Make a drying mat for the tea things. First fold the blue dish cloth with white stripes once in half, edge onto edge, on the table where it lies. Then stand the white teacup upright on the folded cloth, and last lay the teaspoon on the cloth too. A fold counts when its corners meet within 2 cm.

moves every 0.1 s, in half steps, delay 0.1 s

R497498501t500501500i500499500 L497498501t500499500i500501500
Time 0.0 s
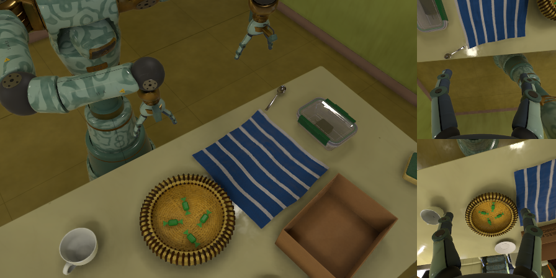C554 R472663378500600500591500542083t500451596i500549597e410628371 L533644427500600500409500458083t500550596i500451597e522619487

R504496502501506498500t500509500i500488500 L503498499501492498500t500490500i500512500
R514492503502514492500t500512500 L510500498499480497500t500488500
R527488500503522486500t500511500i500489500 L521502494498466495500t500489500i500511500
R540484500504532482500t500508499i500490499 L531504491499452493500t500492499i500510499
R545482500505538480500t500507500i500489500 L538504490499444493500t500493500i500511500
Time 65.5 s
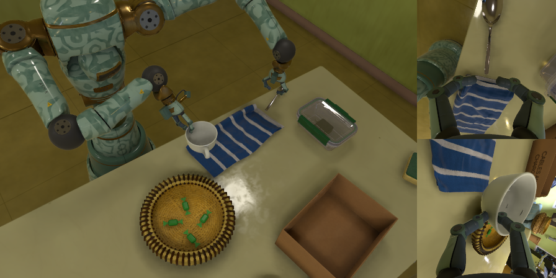C554 R496692402552577464564437457000t500499594i500507596e424668383 L560709454500600499582500443022t500516585i500484585e519636494

R543542543501490498500
R522556524501494498500
R505564509
R497554501t500527476i500467439
R496538500
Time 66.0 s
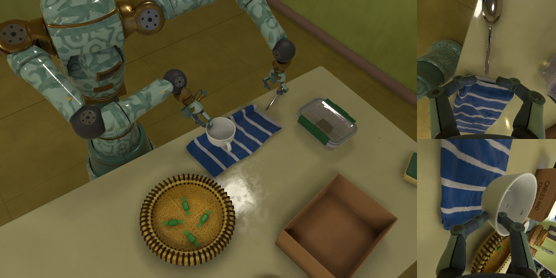C554 R505706410555578469567437461000t500499594i500507596e428675390 L560709454500600500582500443022t500516585i500484585e519636494

R497524501
R497516501
R497508501
Rt500522483i500465453
Rt500508496i500476483
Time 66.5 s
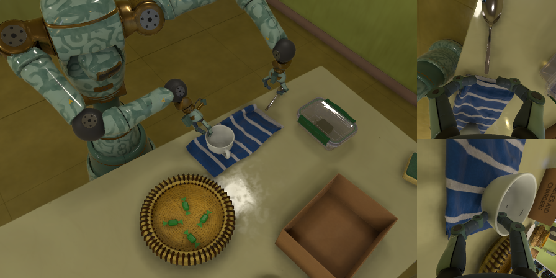C554 R505712410555578469567437461000t500499594i500506596e427677391 L560709454500600499582500443022t500516585i500484585e519636494

Rt500499500i500501500
Rt500497499i500503500
Rt500496499i500505500
Rt500486501i500511500
Rt500485502i500512500
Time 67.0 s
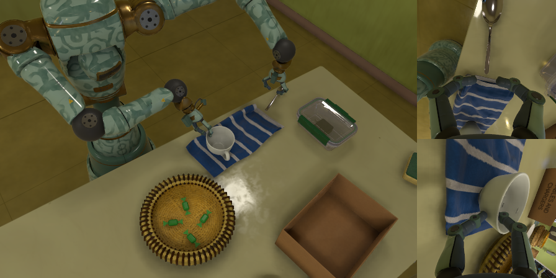C554 R505712410555578469567437461005t500494594i500510596e427677391 L560709454500600499582500443022t500516585i500484585e519636494

Rt500489501i500507500
Ri500502500
Rt500499500
hold
hold
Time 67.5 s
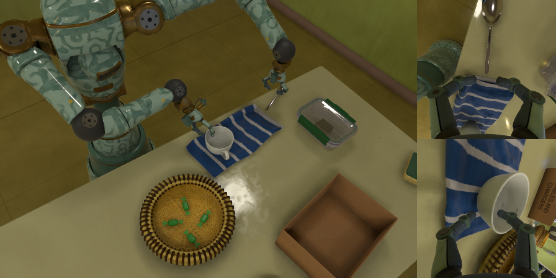C554 R505712410555577469567437461026t500481596i500518596e427677391 L560709454500600499582500443022t500516585i500484585e519636494

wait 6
R497484501 L497514501500502500500
R496466500e508478493 L496532500
R494450499 L494546499500502500500
R488440497501500503500 L494554499501504498500
R465446485502500505500 L496548500
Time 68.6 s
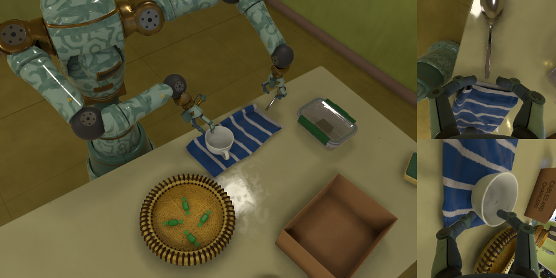C554 R504704410555578469567437461026t500481596i500518596e428672388 L560717454500600500581500442022t500516585i500484585e521643492

R441456471505500509500 L497536501
R420462459507500512500 L496524500
R407464452508500515500e436484444 L497516501t500494500i500505500
R402466450510500516500e431480446 L497508501
R402466450510500516500 Li500505500
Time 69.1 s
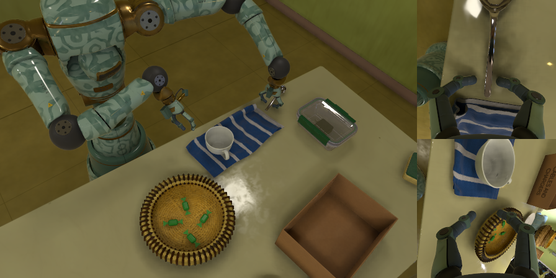C554 R485692400546585474574447458026t500481596i500518596e412668374 L560725454500600500581500441018t500514584i500485585e521648491

R404466451507500517500 Lt500497500i500505500
R406466452507500517500 Li500505500
R415470456508500515500 Lt500498500i500505500
R427474462507500512500 Lt500498500i500505500
R446480474505500509500 Lt500497500i500505500
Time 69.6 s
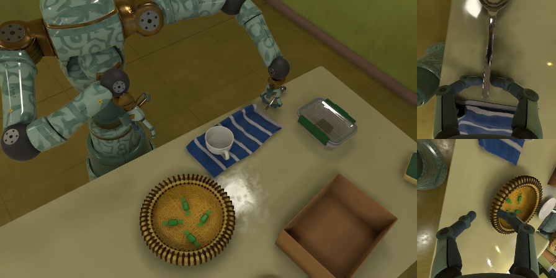C554 R460684387533593481581462454026t500481596i500518596e392663366 L560725454500600500581500441007t500509584i500492584e521648491

R466488483504500506500 Lt500499499i500503498
R484494492 Lt500495496i500509494
Lt500491493i500514489
Lt500491493i500514489
Lt500492495i500512492
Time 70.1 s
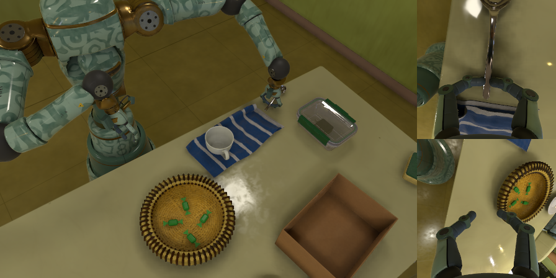C554 R454682384529594484582467453026t500481596i500518596e388662365 L560725454500600500581500441003t500508583i500494583e521648491

L496492503t500495498i500508496
L496484503t500498500i500505499
L497480501
L496478500
L497472501t500496498i500505498
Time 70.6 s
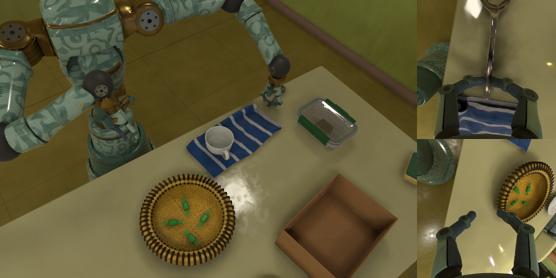C554 R454682384529594483582467453026t500481596i500518596e388662365 L560722454500600500581500441003t500509584i500495584e521645492

L497462501
L497448501t500495497
L496438503
L497446501
L497462501
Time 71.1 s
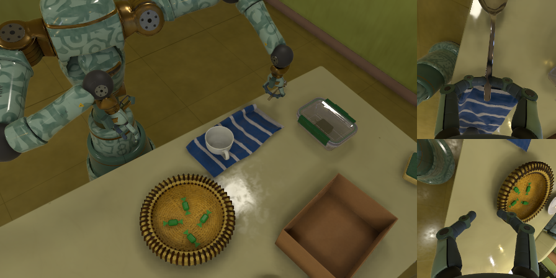C554 R454682384529594483582467453026t500481596i500518596e388662365 L560710454501600500581500441002t500508585i500495584e520636493

L497480501
hold
hold
hold
L487498489500502500500
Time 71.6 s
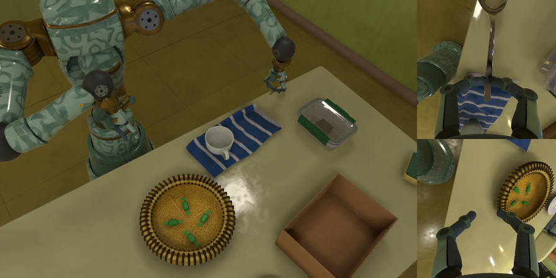C554 R454682384529594483582467453026t500481596i500518596e388662365 L560707454500600500581500441002t500508585i500495584e519635494

L477498475500504500500
L461498456500508500500
L449498440500510500500
L439498424500512500500
L432498416498514499500
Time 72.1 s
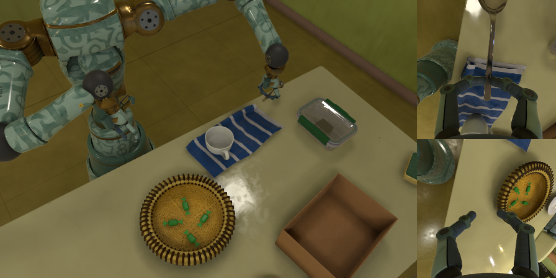C554 R454682384529594483582467453026t500481596i500518596e388662365 L551707442500600500577500436002t500508585i500495584e521640492

L430500415498514499500
L437504420500514500500
L450522438500510500500
L467542459500506500500e499558466
R496498503 L480550481500504500500e497536479
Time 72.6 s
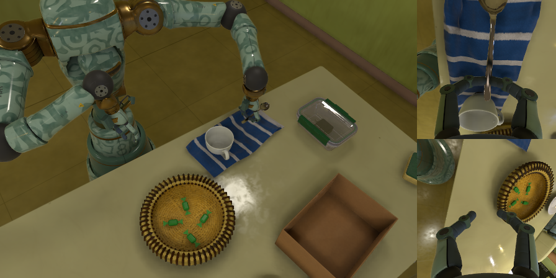C554 R454682384529594483582467453026t500481596i500518596e388662365 L535711422500600500569500428002t500508585i500495584e522662483

L493548496
L496536503
L496524503
L497518501
L497514501t500496497i500503498
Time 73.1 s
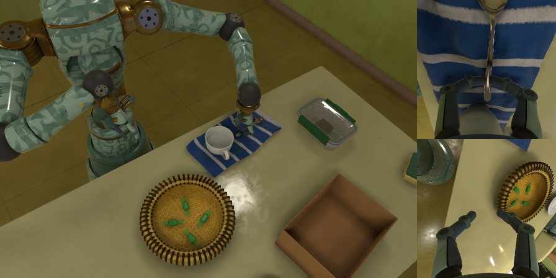C554 R454682384529594483582467453026t500481596i500518596e388662365 L534721420500600500568500427002t500508585i500495584e521666481

L499508502t500499499i500501499
Lt500501500i500499500
Lt500504500i500497500
Lt500505500i500495501
Lt500511500i500488500
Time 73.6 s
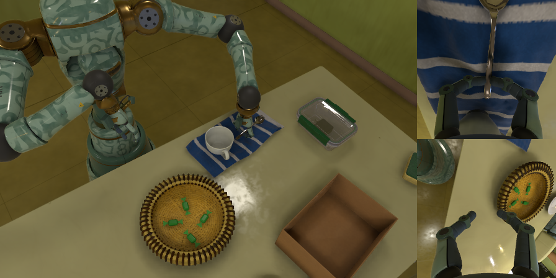C554 R454682384529594483582467453026t500481596i500518596e388662365 L534723420500600500568500427006t500510585i500494584e521667481

Lt500507500
Lt500504500i500493500
hold
hold
hold
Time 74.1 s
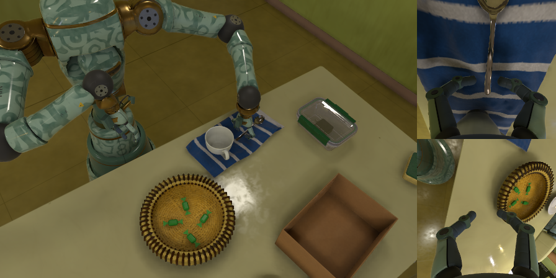C554 R454682384529594483582467453026t500481596i500518596e388662365 L534723420500600499568500427024t500518585i500483584e521667481

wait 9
L497484501t500506500i500493500
L497468501
L498450504
L498434508
L501424516
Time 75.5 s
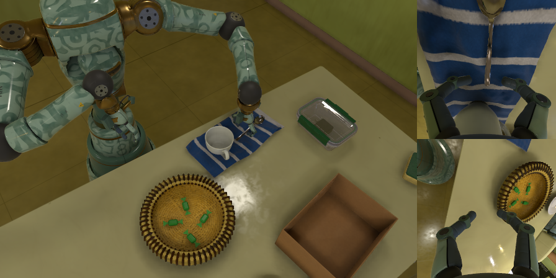C554 R454682384529594483582467453026t500481596i500518596e388662365 L534715420500600499568500427036t500524585i500477584e522662483

L507420526
L514416540
L518416549
L517424548
L513436542
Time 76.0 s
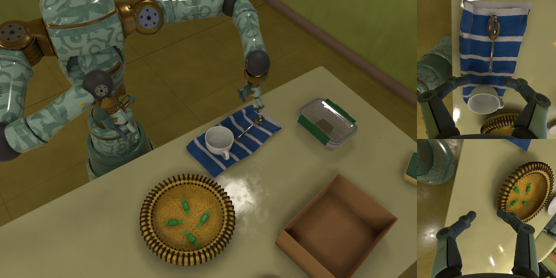C554 R454682384529594483582467453026t500481596i500518596e388662365 L538693430500600500568500427037t500524585i500477584e521641492

L509454531
L506470521
L502484510
hold
hold
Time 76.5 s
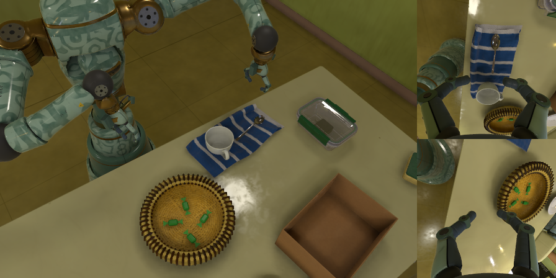C554 R454682384529594483582467453026t500481596i500518596e388662365 L540684435500600499568500427037t500524585i500477584e518633495

hold
hold
hold
hold
hold
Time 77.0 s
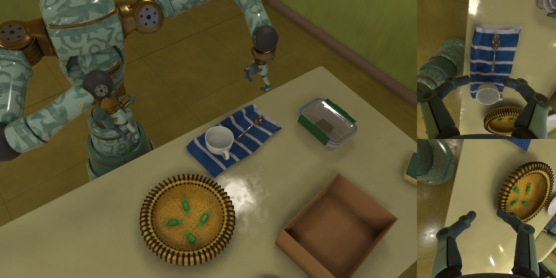C554 R454682384529594483582467453026t500481596i500518596e388662365 L540684435500600500568500427037t500524585i500477584e518634495

hold
hold
hold
hold
hold
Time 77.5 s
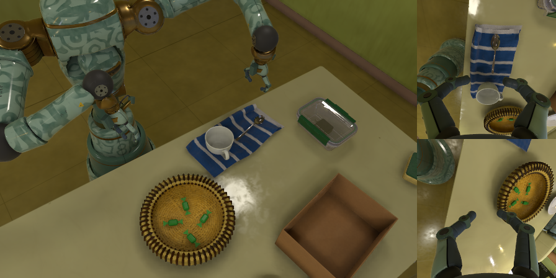C554 R454682384529594483582467453026t500481596i500518596e388662365 L540684435500600500568500427037t500524585i500477584e518634495

done
